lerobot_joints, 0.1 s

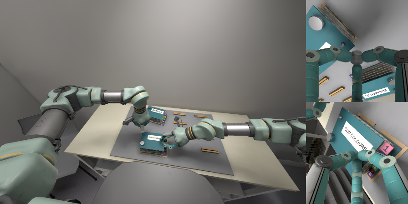R joints 81 40 -113 117 -98 22 -28, 397 -3 88, 0 77 -64, 0 -64 -77, 5, tips 0 -11 147, 9 5 147, -8 5 147. L joints 83 33 -92 111 -131 105 123, 451 128 112, 0 0 -100, 20 98 0, 18, tips 0 17 132, 15 -9 132, -15 -8 132. Torso joints 368. Base. Camera 109 12 630, 74 11 -67, 15 -99 0
{"right_j1.pos": 81.3, "right_j2.pos": 40.3, "right_j3.pos": -113.5, "right_j4.pos": 117.3, "right_j5.pos": -97.9, "right_j6.pos": 21.6, "right_j7.pos": -27.7, "right_grip.pos": 3, "right_thumb_x.pos": 0.0, "right_thumb_y.pos": -10.7, "right_thumb_z.pos": 146.5, "right_index_x.pos": 9.1, "right_index_y.pos": 5.0, "right_index_z.pos": 146.7, "right_middle_x.pos": -8.3, "right_middle_y.pos": 5.0, "right_middle_z.pos": 146.7, "left_j1.pos": 82.5, "left_j2.pos": 33.3, "left_j3.pos": -91.6, "left_j4.pos": 110.8, "left_j5.pos": -131.5, "left_j6.pos": 105.3, "left_j7.pos": 123.2, "left_grip.pos": 13, "left_thumb_x.pos": 0.0, "left_thumb_y.pos": 17.1, "left_thumb_z.pos": 132.3, "left_index_x.pos": 15.2, "left_index_y.pos": -8.6, "left_index_z.pos": 132.4, "left_middle_x.pos": -14.5, "left_middle_y.pos": -8.1, "left_middle_z.pos": 132.0, "t1.pos": 368.2, "forward.pos": 0.0, "left.pos": 0.0, "turn_left.pos": 0.0}

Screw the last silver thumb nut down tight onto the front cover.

{"right_j1.pos": 81.1, "right_j2.pos": 40.2, "right_j3.pos": -113.5, "right_j4.pos": 117.0, "right_j5.pos": -98.0, "right_j6.pos": 21.6, "right_j7.pos": -27.7, "right_grip.pos": 6, "right_thumb_x.pos": 0.0, "right_thumb_y.pos": -10.3, "right_thumb_z.pos": 146.7, "right_index_x.pos": 9.8, "right_index_y.pos": 7.3, "right_index_z.pos": 148.2, "right_middle_x.pos": -10.4, "right_middle_y.pos": 9.9, "right_middle_z.pos": 147.8, "left_j1.pos": 81.4, "left_j2.pos": 31.7, "left_j3.pos": -89.1, "left_j4.pos": 115.1, "left_j5.pos": -133.0, "left_j6.pos": 109.4, "left_j7.pos": 137.6, "left_grip.pos": 2, "left_thumb_x.pos": 0.0, "left_thumb_y.pos": 14.3, "left_thumb_z.pos": 130.6, "left_index_x.pos": 10.6, "left_index_y.pos": -5.8, "left_index_z.pos": 128.9, "left_middle_x.pos": -10.5, "left_middle_y.pos": -5.1, "left_middle_z.pos": 130.0, "t1.pos": 368.1, "forward.pos": 0.1, "left.pos": 0.0, "turn_left.pos": 0.0}
